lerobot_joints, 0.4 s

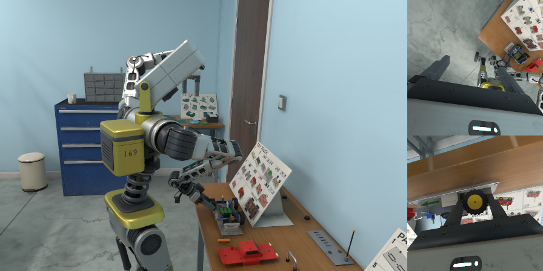R joints 73 -11 -133 103 -140 105 158, 331 -27 47, 70 -34 -62, 43 90 0, 55. L joints -23 140 41 79 134 -103 22, 419 313 519, 0 0 -100, 0 -100 0, 110. Torso joints 464. Base. Camera -412 -994 721, 56 78 -27, 82 -57 4
{"right_j1.pos": 73.0, "right_j2.pos": -11.0, "right_j3.pos": -133.4, "right_j4.pos": 103.1, "right_j5.pos": -139.6, "right_j6.pos": 105.3, "right_j7.pos": 158.2, "right_grip.pos": 50, "left_j1.pos": -23.2, "left_j2.pos": 140.2, "left_j3.pos": 40.7, "left_j4.pos": 78.6, "left_j5.pos": 133.9, "left_j6.pos": -102.9, "left_j7.pos": 22.0, "left_grip.pos": 100, "t1.pos": 463.5, "forward.pos": 0.0, "left.pos": 0.0, "turn_left.pos": 0.0}

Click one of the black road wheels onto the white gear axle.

{"right_j1.pos": 73.8, "right_j2.pos": -9.7, "right_j3.pos": -134.0, "right_j4.pos": 102.2, "right_j5.pos": -140.4, "right_j6.pos": 103.6, "right_j7.pos": 157.3, "right_grip.pos": 41, "left_j1.pos": -23.6, "left_j2.pos": 140.6, "left_j3.pos": 40.8, "left_j4.pos": 78.0, "left_j5.pos": 133.9, "left_j6.pos": -102.9, "left_j7.pos": 21.8, "left_grip.pos": 100, "t1.pos": 463.3, "forward.pos": 0.2, "left.pos": 0.0, "turn_left.pos": 0.0}
